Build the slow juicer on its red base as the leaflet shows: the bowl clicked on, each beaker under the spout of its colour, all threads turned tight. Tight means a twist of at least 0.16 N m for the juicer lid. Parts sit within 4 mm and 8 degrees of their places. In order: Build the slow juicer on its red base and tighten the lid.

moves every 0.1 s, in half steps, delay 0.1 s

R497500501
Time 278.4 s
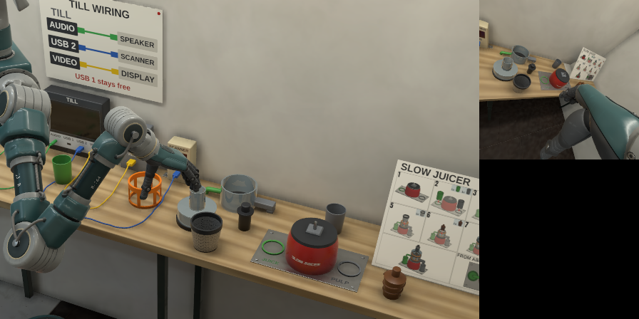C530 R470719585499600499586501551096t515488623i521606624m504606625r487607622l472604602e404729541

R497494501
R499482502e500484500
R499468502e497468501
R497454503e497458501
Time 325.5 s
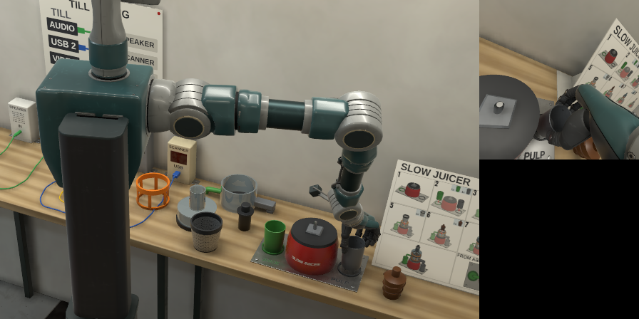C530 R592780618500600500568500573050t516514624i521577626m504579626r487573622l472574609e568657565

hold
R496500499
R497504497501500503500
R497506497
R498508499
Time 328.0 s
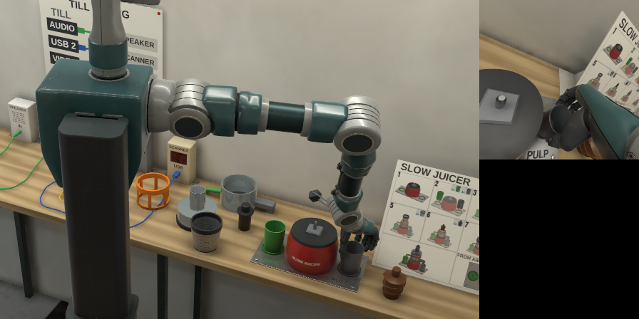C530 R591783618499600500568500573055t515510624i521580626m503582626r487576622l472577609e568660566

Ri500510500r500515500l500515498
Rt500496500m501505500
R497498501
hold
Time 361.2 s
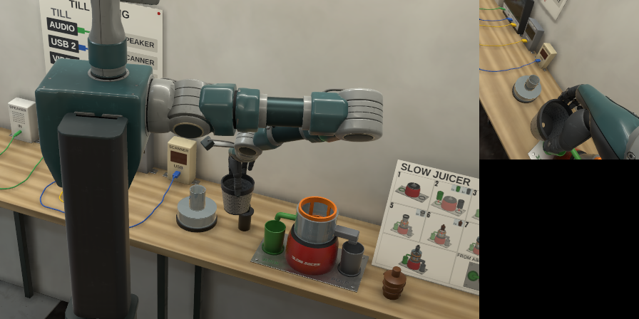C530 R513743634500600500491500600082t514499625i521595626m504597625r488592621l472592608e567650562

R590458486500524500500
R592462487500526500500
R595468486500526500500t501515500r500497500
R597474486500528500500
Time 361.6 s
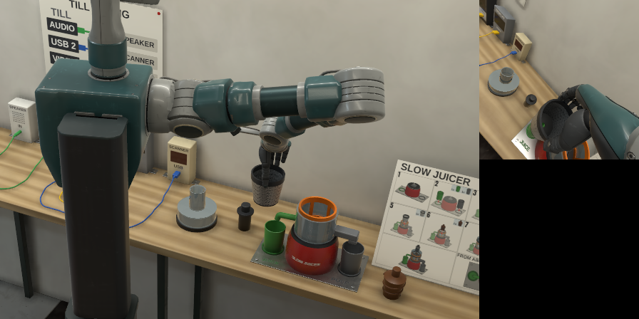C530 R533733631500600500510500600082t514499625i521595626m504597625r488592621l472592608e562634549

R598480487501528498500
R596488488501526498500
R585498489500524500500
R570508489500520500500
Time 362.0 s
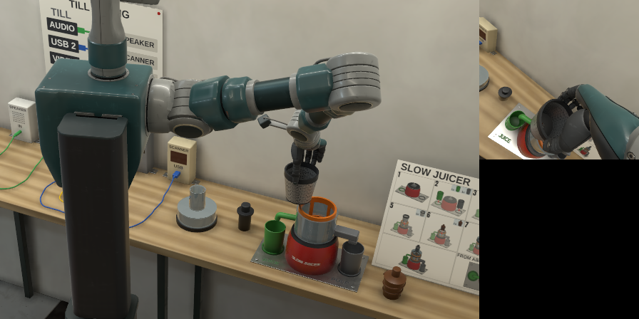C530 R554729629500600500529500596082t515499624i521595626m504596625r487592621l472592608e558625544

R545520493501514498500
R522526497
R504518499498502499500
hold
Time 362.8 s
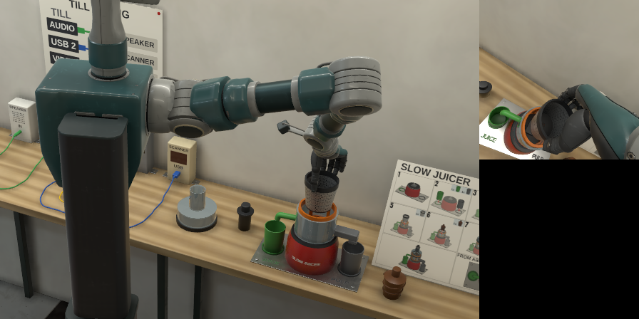C530 R565734627500600500539500592082t515499624i521595626m504596625r487591621l472592608e559628545

R500500500
R502502501501500503500
R499504502
R498508499
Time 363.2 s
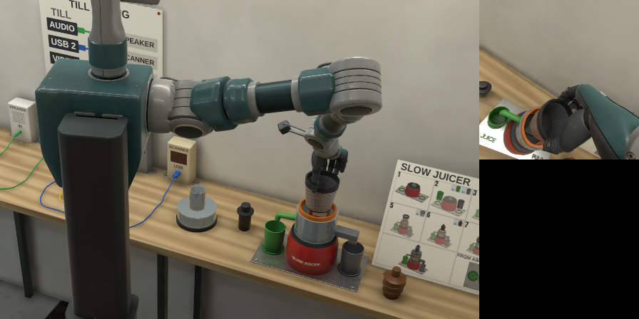C530 R566734627500600500539500592081t515499624i521595625m504596625r487591621l472592608e559628545

R498510499
R498510499
R497510501
R498510499
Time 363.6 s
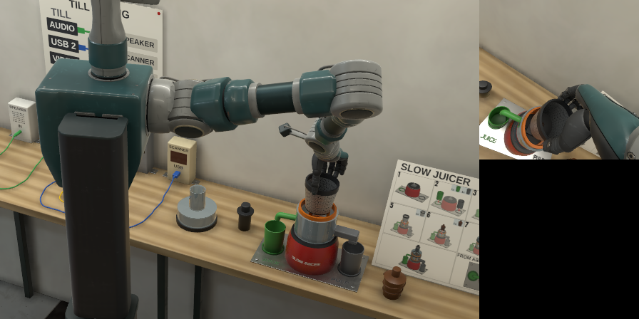C530 R566736627499600500539500592081t515499624i521595625m504596625r487591621l472592608e560630545

R498510499
R496510499
R496510499
R498510499
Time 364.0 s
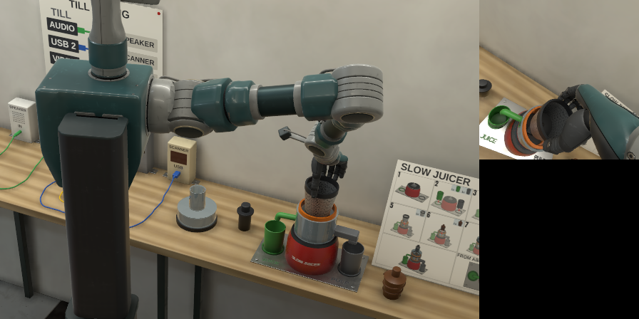C530 R566739627499600500539500592081t515499624i521595625m504596625r487591621l472592608e561632545

R498510499
R498510499
R498508499
R496508499
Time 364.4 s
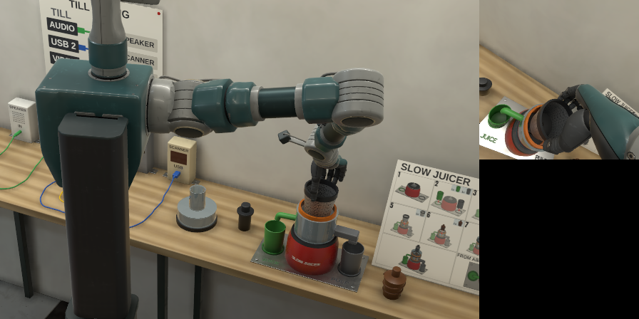C530 R566741627499600500539500592081t515499624i521595625m504596625r487591621l472592608e561635546

R496510499
R498510499
R497510501
R496510499
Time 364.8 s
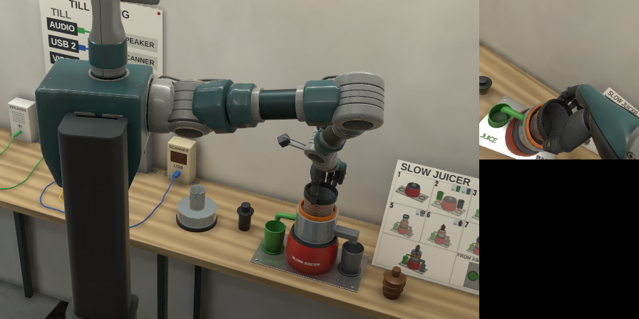C530 R566744627499600500539500592081t515499624i521595625m504596625r487591621l472592608e562637546

R496510499
R498510499
R498510499
R498510499
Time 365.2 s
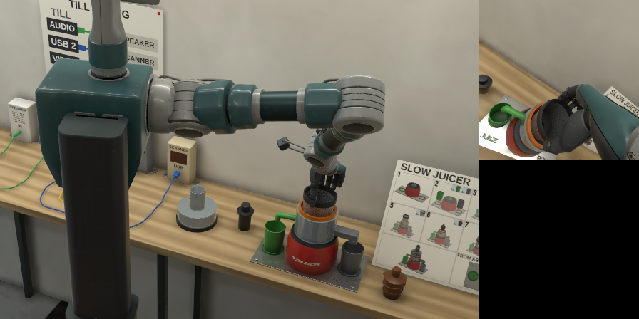C530 R566746627499600500539500592081t515499624i521595625m504596625r487591621l472592608e563639547

R498510499
R498510499
R498510499
R497508501
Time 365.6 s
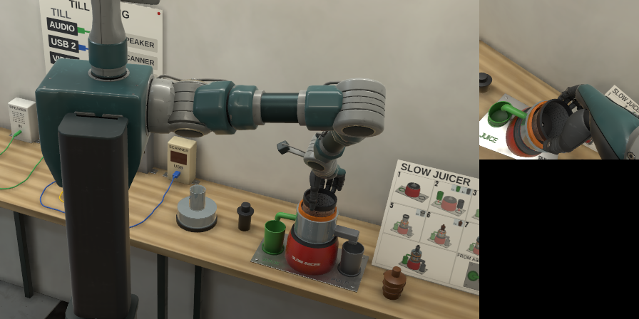C530 R566749627499600500539500592081t515499624i521595625m504596625r487591621l472592608e563641547

R498510499
R498510499
R498510499
R498510499
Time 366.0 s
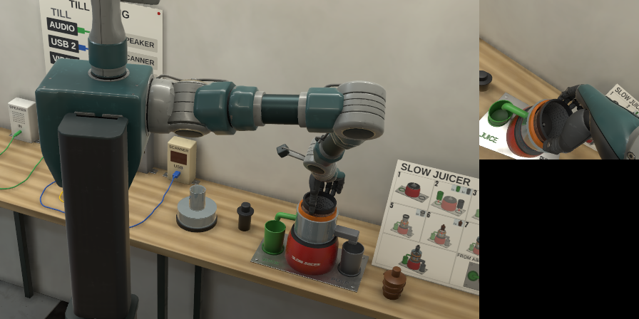C530 R566751627499600500539500592081t515499624i521595625m504596625r487591621l472592608e564642548

R498510499
R496508501
R498510499
R498514499
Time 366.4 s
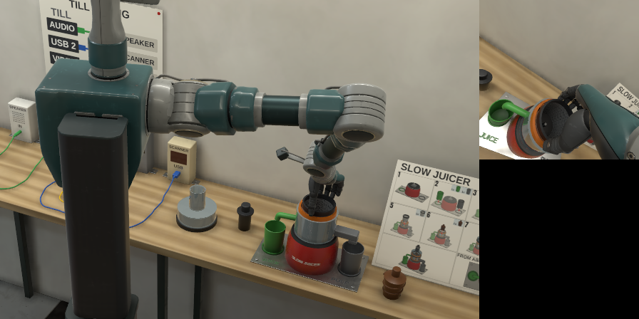C530 R566753628499600500539500592081t515499624i521595625m504596625r487591621l472592608e564644549

R498498499
hold
hold
hold
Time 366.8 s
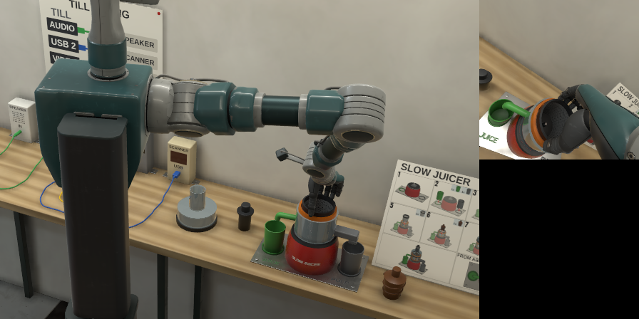C530 R566753628499600500539500592082t515499624i522594625m504596625r487591621l472592608e564644549

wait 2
R499498497t500513501i499495501m500496500l500499501
Rt500505500i500498500m500499500r500499500l500500501
Rt500499500i500501500m500501500r500501500
R498498499t500499500i500501500m500501500l500501499
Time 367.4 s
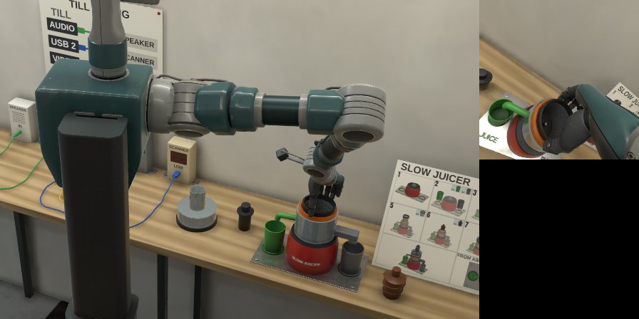C530 R566753627499600500539500592082t515498624i521595625m504596625r487591621l472592608e564644549

Rt500498500i500502500m500502500r500502500l500504499
Rt500498500i500502500m500503500r500503500l500505498
Rt500495500i500505500m500505500r500507500l500507497
Rt500492499i500508499m500509500r500513500l500511495
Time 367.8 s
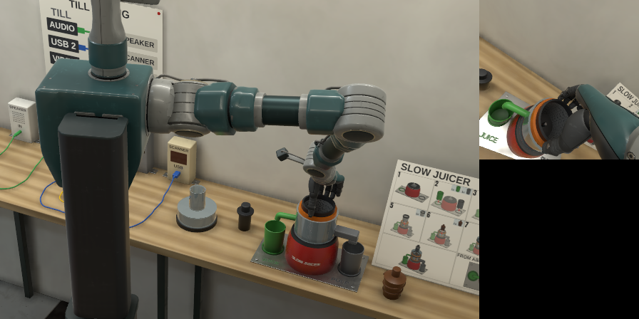C530 R566753627499600500539500592087t515495624i522597625m504599625r487593621l472593608e564644549

Ri500507499m500506500l499510495
hold
Ri499501500
R498496499t500502501i499498501m500497500r500497500l500498501
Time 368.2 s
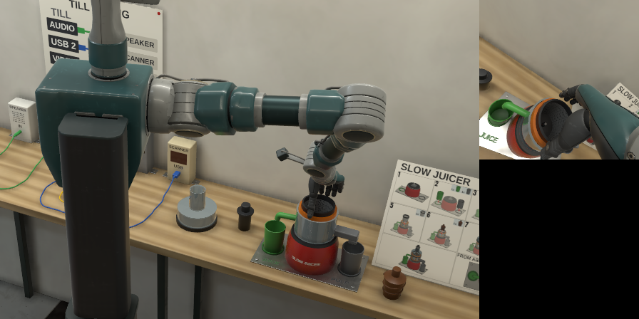C530 R566753627499600500539500592096t515488623i522606624m504606625r487606621l472605602e564644549

R498478499t500507501i499492501m500491500r500491500l501494503
R501460496500502500500t500511501i500488501m500487500r500488500l501492504
R521462484500514500500t500513501i500490500m500487500r500488500l500495503
R545476470500526500500t500510501i500494499m500488501r500488500
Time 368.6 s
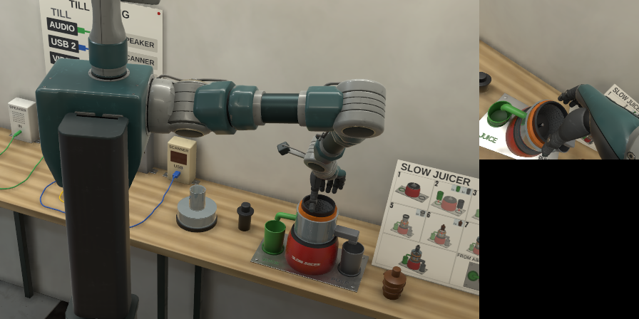C530 R567748627499600500541500591085t515495624i521595627m504595625r487596621l472598605e563641547

R563494461500534500500i500493499m500488500r500488500l500498501
R569508457500538500500i500489500m500488500r500488500l500493503
R569518457500538500500t500502498i500489500m500490500r500494500l500489503
R566522458501538498500t500507499i500489500m500495500r500495500l500489502
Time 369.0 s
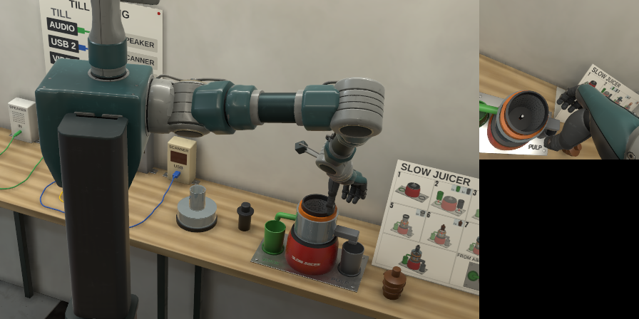C530 R580748619499600500563501578063t515504625i521584626m504580625r487580622l472593608e561638543

R566526458501538498500t500510500i500495500m500497500r500496500l500489500
R566526458500538500500t500511500i500496500l500496500
R568530459500538500500t500502500i500498500m500498500l500495500
R568534459498536499500t501505499i500495499m500497499
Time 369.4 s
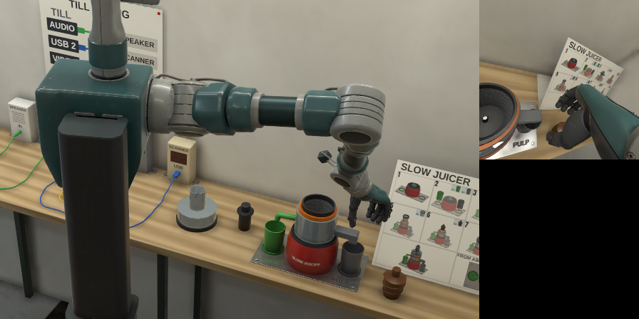C530 R595753610499600501582500558046t515515625i521576626m504576625r487576622l472581609e562641542

R566538458498536499500t500503500i501500500m499500500
R566542458500538500500t500504500i500499500m499500500
R561548461500536500500i500502500m500501500
R555552467498530499500i500501500
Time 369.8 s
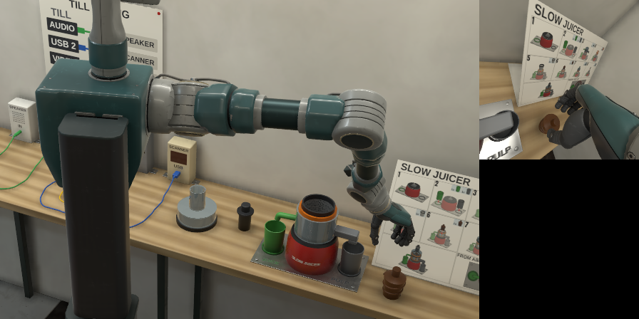C530 R610762601499600501594501533041t515518624i521574625m504575625r487576622l472578609e564646546

R538546478499520497500
R519538488501512498500
R505520493
R499506497
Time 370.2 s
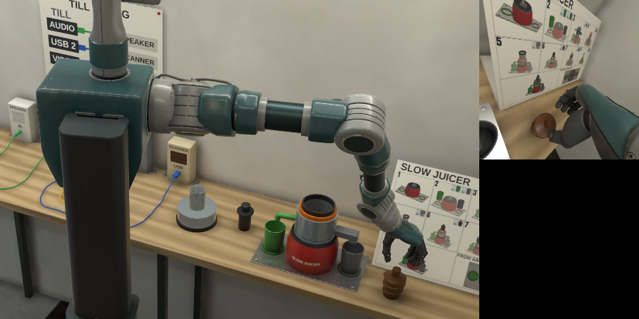C530 R617772596499600501598500520042t515518624i521575625m504575625r487576622l472578609e566653554

hold
hold
R499516497t500505500i500495500m500496500r500495500l500495500
R499536496498500499500
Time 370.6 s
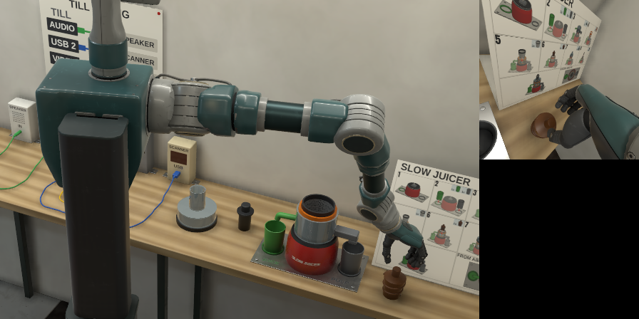C530 R617772596500600501598500520041t515518624i521575625m504575625r487576622l472578609e566653555

R499542497t500505500i500495500m500496500r500495500l500495500
R498536499t500504500i500495500m500496500r500495500l500495500
R498520499t500504500i500495500m500496500r500495500l500495500
Rt500504500i500495500m500496500r500495500l500495500
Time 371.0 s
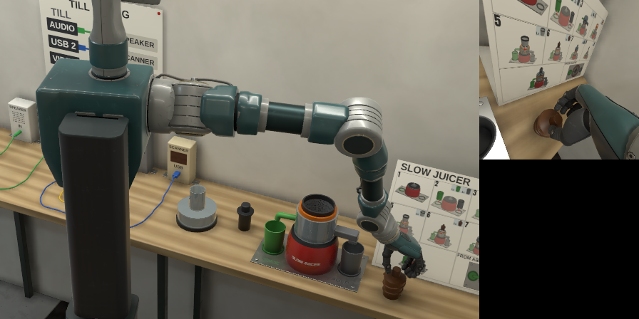C530 R618780596500600500598500521029t515524625i521568625m504569625r487569622l472570609e567658561

Rt500505500i500495500m500496500r500495500l501494500
Rt500505500i500495500m500496500r500495500l501494500
Rt500502500i500495500m500496500r500495500l500494500
Rt500499500i500495500m500496500r500495500l500495500
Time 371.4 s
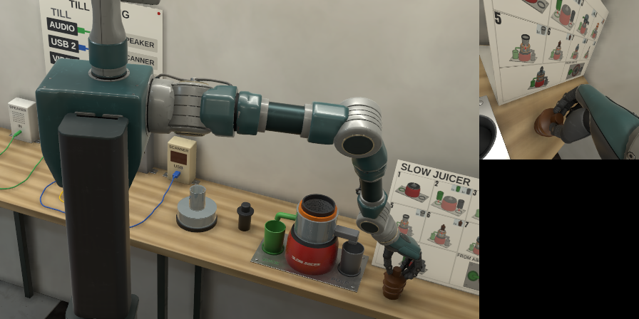C530 R618781596500600500598500520019t515529625i521562626m504564625r487562622l473563609e567659562

Ri500499500m500496501r500495500l500495500
Rm500496500r500495500l500494500
Rm500495500r500495500l500494500
Rt500506499i500497499m500499499l500499500
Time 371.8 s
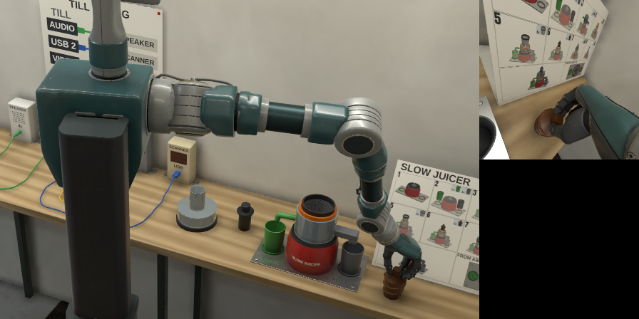C530 R618781596500600500598500520018t515527625i521560626m504560626r487556622l472556609e567659562

Rt501511497i500494498m500499498
Rm500499499
Rt500510498i499494499m500497499
Rt500511497i499493498m500496498
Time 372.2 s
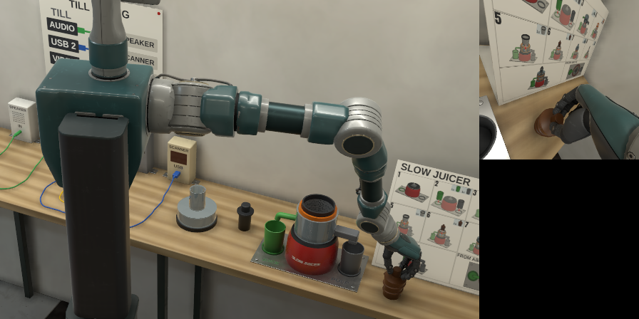C530 R618781596500600500598500520015t516530624i521559625m504560625r487553622l472556609e567659562

hold
Rt501512497
R498496499m500496499
hold
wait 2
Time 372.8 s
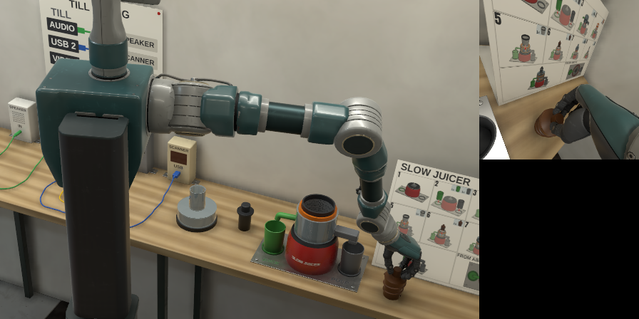C530 R618780596500600500598500520014t515530624i521559625m503560625r487553622l472556609e567659562

R496478499
R496454501
R491430501500498500500
R483414505500494500500i500492497
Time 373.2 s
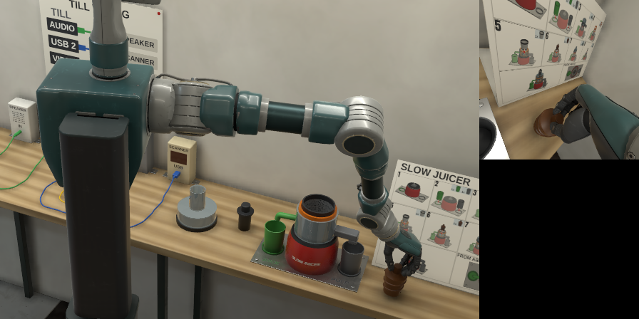C530 R618776596500600500598500520014t515530624i521559625m503560625r487553622l472556609e567656558

R475404510500490500500t501514496m501495498
R466404517500486500500t501515496i499491497
R457410525500482500500t501516495i499491497m501494498
R449414530500478500500
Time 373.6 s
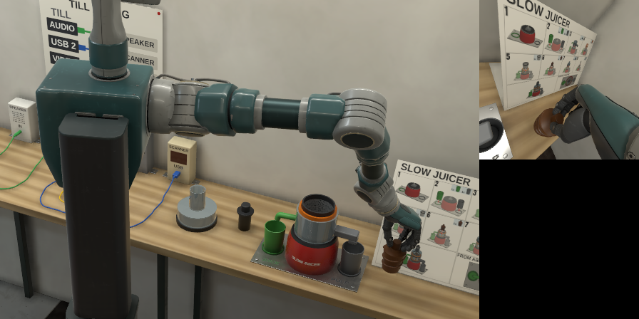C530 R613757598500600500596500527013t515531624i521558625m504560625r487553622l472556609e563644545

R443420534500476500500m500494497
R438426537500474500500
R432434541500470500500e483454494
R427440543500468500500e484458496
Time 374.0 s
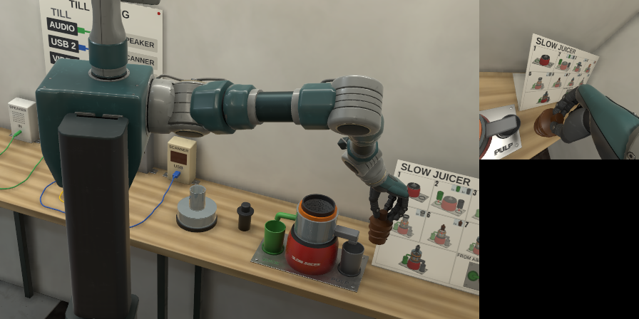C530 R602740606501600499590499543013t515531624i521558625m504560625r487553622l472556609e558634538

R421448546499466502500
R421452548501466503500
R418460549502466501500
R418470551500464500500
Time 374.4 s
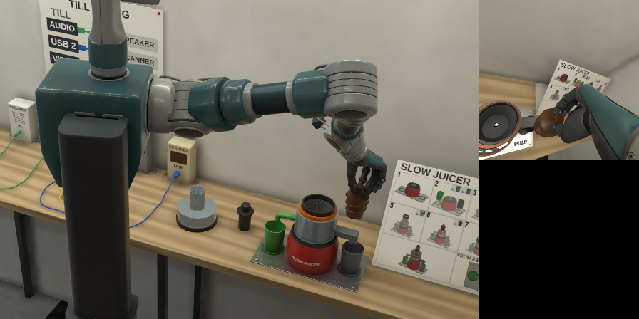C530 R586729615500600499577500563013t515531624i521558625m503560625r487553622l472556609e555626537

R418488551500464500500
R423508546500468500500
R448536532500478500500
R476554514500490500500
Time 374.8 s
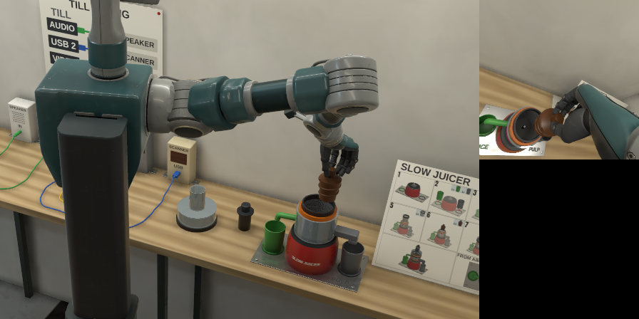C530 R569726626501600500559500581013t515531624i521559625m503560625r487553622l472556609e557626541

R492554504
R496540499
R496520499
R496506499
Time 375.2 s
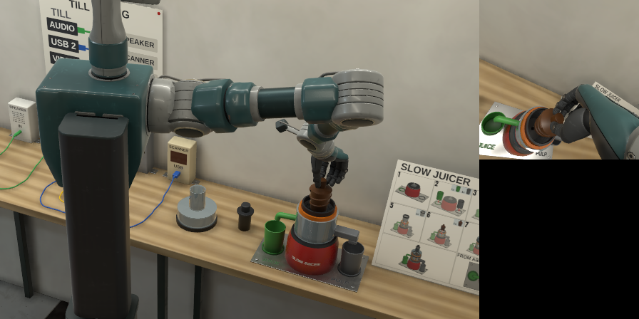C530 R566737628500600500555500583013t515531624i521559625m503560625r487553622l472556609e561634544

hold
hold
Ri499490496
R497500497
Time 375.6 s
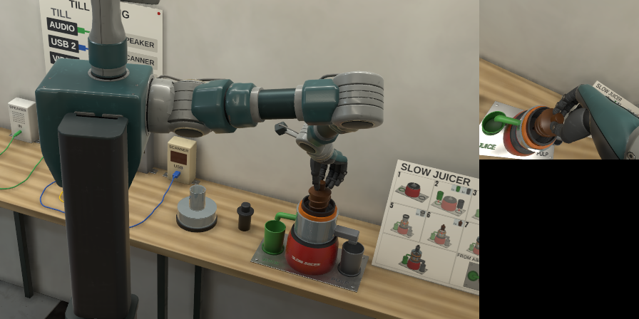C530 R566738628501600500555500583013t515531624i521558625m503560625r487553622l472556609e561635545

R497502497501500498500
R496506499
R496508499
R498510499
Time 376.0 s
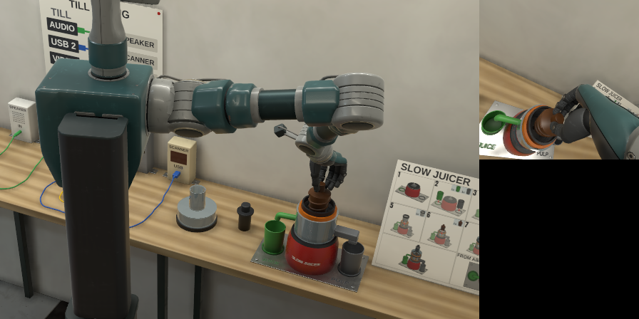C530 R566739628501600500555499583013t515531624i521558625m503560625r487553622l472556609e561636545

R498510499
R496510499
R496508499
R498508499
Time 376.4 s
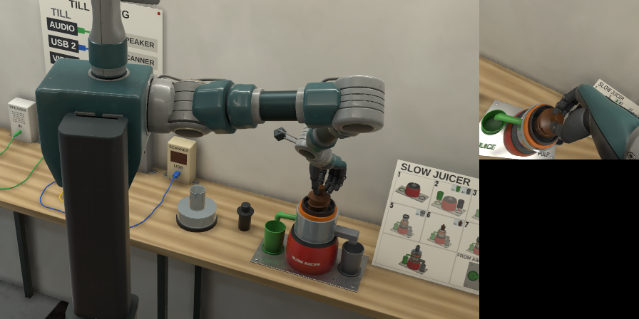C530 R566742627501600500555499583013t515531624i521558625m503560625r487553622l472556609e562638546

R498510499
R496510499
R498510499
R498510499
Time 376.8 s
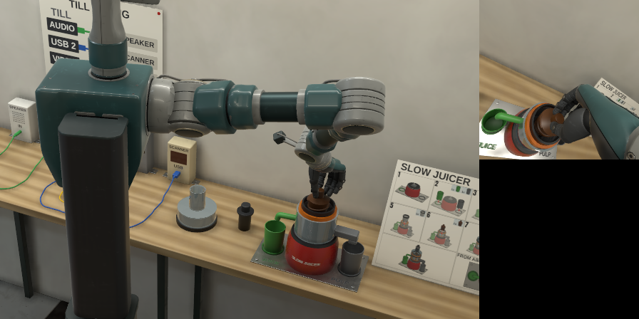C530 R566744627501600500555499583013t515531624i521558625m503560625r487553622l472556609e563639546

R498510499
R498508499
R497508501
R496510501
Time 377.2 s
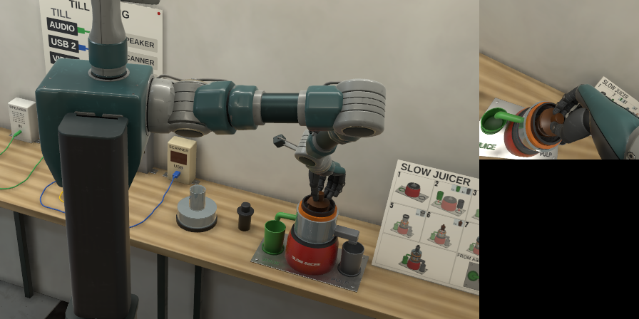C530 R566747627501600500555499583013t515531624i521558625m503560625r487553622l472556609e563641547

R496510499
R499508497
R498508499
R498510499
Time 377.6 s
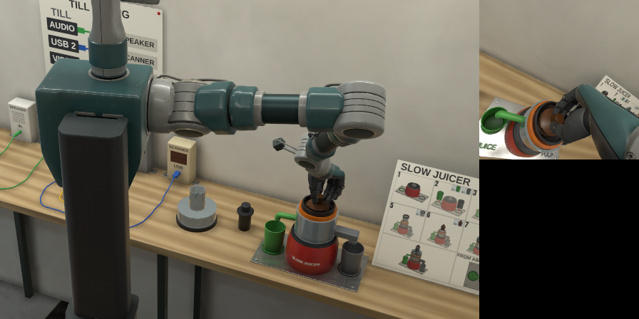C530 R566749627501600500555499583013t515531624i521558625m503560625r487553622l472556609e564642549

R498510499
R498510499
R496510499
R496508499
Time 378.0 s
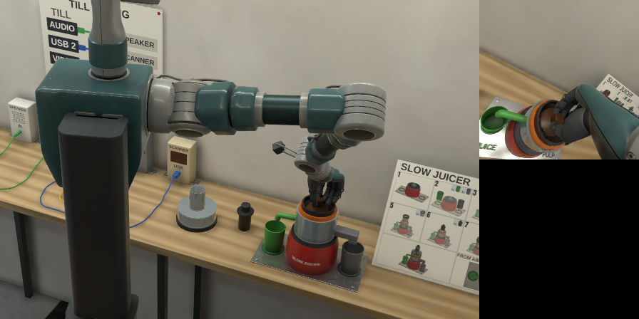C530 R566752628501600500555499583013t515531624i521558625m503560625r487553622l472556609e564644550

R498508499
R498510499
R498510499
R498498499
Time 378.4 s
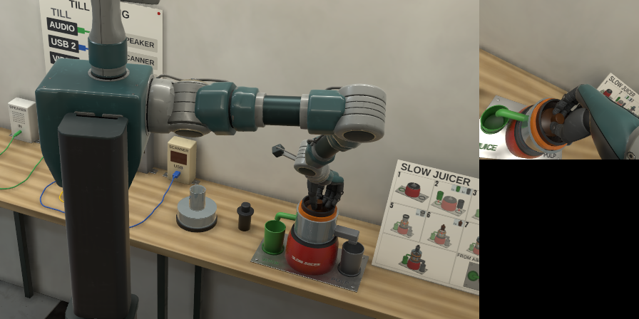C530 R566753628501600500555499583013t515531624i521558625m503560625r487553622l472556609e565645551

hold
hold
hold
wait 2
R496498499t501512496i499492497m501495498
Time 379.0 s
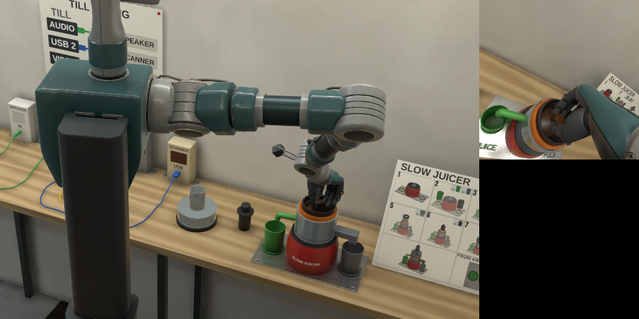C530 R566753628501600500555499583013t515531624i521558625m504560625r487553622l472556609e565645551

Rt500505499i500497499m500498499
R498498499t500499500i500501500m500501500
Rt500499500i500501500r500502500l500502500
Rt500499500i500502500m500502500r500503500l500503500
Rt500498500i500502500m500502500r500503500l500503500
Rt500495500i500506500m500506500r500506500l500506500
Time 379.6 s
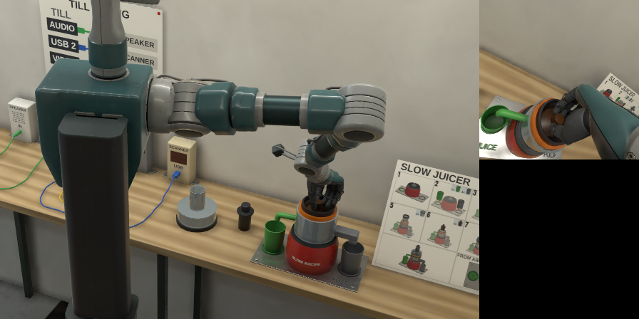C530 R566753628501600500555499583018t515528624i521560625m503562625r487556622l472558609e565645551

Rt500492500i500510500m500509500r500512500l499513500
Rt500495500l499513500
Rr500511500l501509500
R498494499i500502500
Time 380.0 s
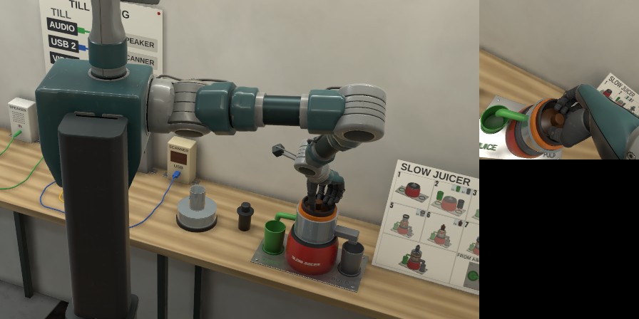C530 R566753628501600500555499583033t515522624i521570625m503571625r487567622l471571610e565645551

R496476499
R491456501t500499500i500503500m501502500r500504500l500503500
R465452513t500493500i500508500m501508500r500508500l500508500
R434462529t500488500i500513500m500513500r500512500l500511500
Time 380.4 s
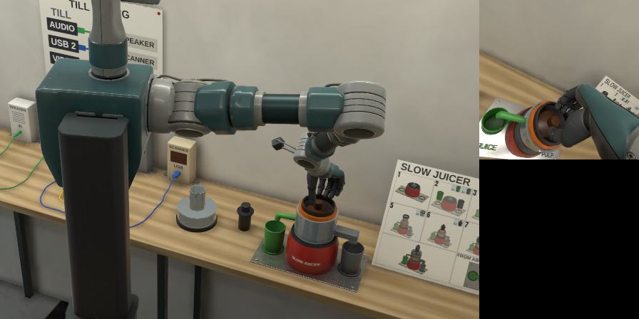C530 R565747628502600500555499583036t515521624i521572625m504573625r487573622l473575610e564642549

R410482542t500486500i500513500m500513500r500513500l500511500
R401498549499498502500
R399508550l500503500
R399514548l500502499
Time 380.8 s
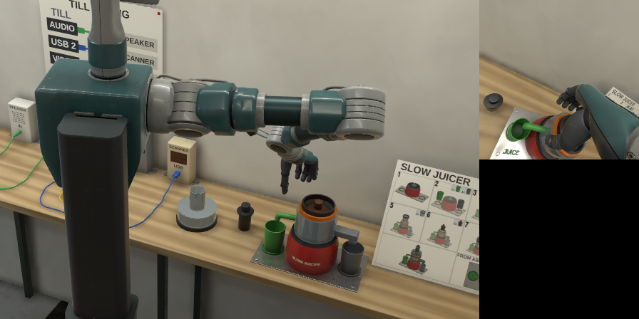C530 R546744637501600500555500584064t514507624i521587625m504587625r487587622l472588610e566647554

R398516546
R398518546
R400520546
R400524546
